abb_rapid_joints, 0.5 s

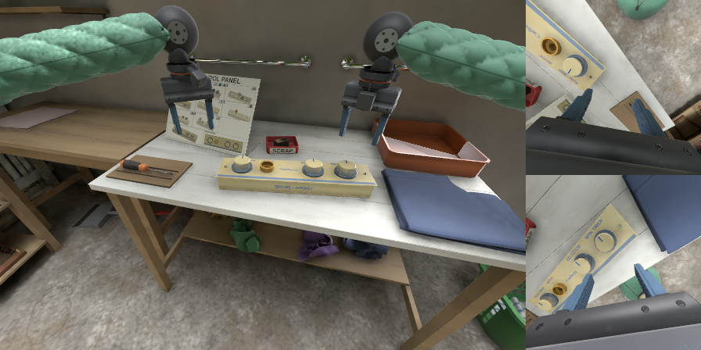R joints 101 50 -80 115 104 -103 -80, 667 -201 203, 0 0 -100, -54 -84 -1, 72. L joints 109 53 -88 115 107 -100 -88, 665 226 214, 0 0 -100, -47 88 0, 72. Torso joints 444. Base. Camera 148 6 439, 81 6 -59, 8 -100 0
T_ROB_R: MoveAbsJ [100.8,50.1,-79.7,115.1,103.9,-103.1,-80.0], vmax, fine, tool0;
T_ROB_R: g_MoveTo 72.1;
T_ROB_L: MoveAbsJ [108.5,52.7,-88.0,114.9,107.0,-100.0,-88.1], vmax, fine, tool0;
T_ROB_L: g_MoveTo 72.3;
Set_torso [444.0];
Set_base [0.0,0.0,0.0];

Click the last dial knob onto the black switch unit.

T_ROB_R: MoveAbsJ [101.1,51.9,-79.0,115.8,104.8,-104.3,-80.9], vmax, fine, tool0;
